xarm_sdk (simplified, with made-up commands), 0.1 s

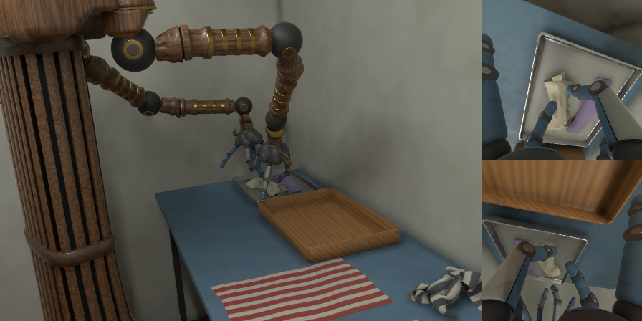R 697 -103 117, 14 33 -93, -56 80 20, 29, tips 0 -25 179, 146 0 158, 0 24 178, -146 0 157. L 810 149 101, 7 -3 -100, 77 64 4, 34, tips 0 27 179, 146 0 157, 0 -27 179, -146 0 158. Base. Camera -580 -1548 725, 59 76 -26, 77 -63 -8
right.set_servo_cartesian([697.2, -102.7, 116.9, 168.1, 17.4, -148.5])
right.set_gripper_position(128)
right.move_thumb(0.0, -24.8, 178.7)
right.move_index(145.9, 0.1, 157.6)
right.move_middle(-0.1, 24.2, 178.3)
right.move_ring(-145.7, 0.0, 157.3)
left.set_servo_cartesian([810.4, 149.1, 101.2, 177.9, 4.1, 129.7])
left.set_gripper_position(149)
left.move_thumb(0.0, 26.8, 179.2)
left.move_index(146.1, 0.1, 157.3)
left.move_middle(0.0, -26.9, 179.2)
left.move_ring(-145.9, 0.2, 157.7)
base.move(0.0, 0.0, 0.0)

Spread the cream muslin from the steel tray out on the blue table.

right.set_servo_cartesian([717.8, -105.5, 114.0, 169.7, 18.0, -144.5])
right.set_gripper_position(127)
right.move_index(146.1, 0.1, 157.5)
right.move_middle(-0.1, 24.3, 178.3)
right.move_ring(-145.8, 0.0, 157.2)
left.set_servo_cartesian([812.2, 151.5, 100.5, 177.2, 3.9, 121.6])
left.move_thumb(0.0, 26.9, 179.2)
left.move_index(145.9, 0.1, 157.9)
left.move_middle(0.0, -27.0, 179.2)
left.move_ring(-146.2, 0.2, 157.5)
base.move(0.0, 0.2, 0.0)
